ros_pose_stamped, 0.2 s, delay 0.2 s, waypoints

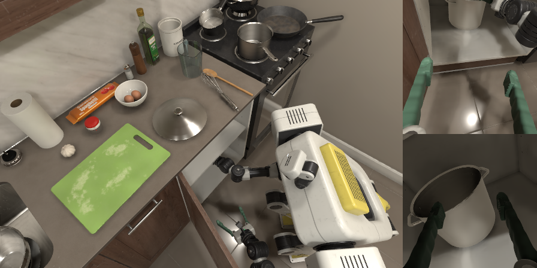R 638 -509 212, 68 -69 -26, -74 -64 -23, 92. L 489 -36 284, 38 -77 -50, -90 -44 0, 124. Camera 589 347 1622, 1 -57 -82, -100 6 -5
right_pose: {position: {x: 0.6378, y: -0.5087, z: 0.2124}, orientation: {x: 0.692, y: -0.393, z: 0.583, w: 0.167}}
right_gripper: {position: 0.0920}
left_pose: {position: {x: 0.4886, y: -0.0357, z: 0.2844}, orientation: {x: 0.736, y: -0.458, z: 0.423, w: 0.263}}
left_gripper: {position: 0.1240}

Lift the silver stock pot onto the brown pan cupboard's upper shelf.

right_pose: {position: {x: 0.6838, y: -0.5814, z: 0.2164}, orientation: {x: 0.608, y: -0.484, z: 0.584, w: 0.236}}
left_pose: {position: {x: 0.4891, y: -0.0360, z: 0.2849}, orientation: {x: 0.737, y: -0.458, z: 0.422, w: 0.262}}
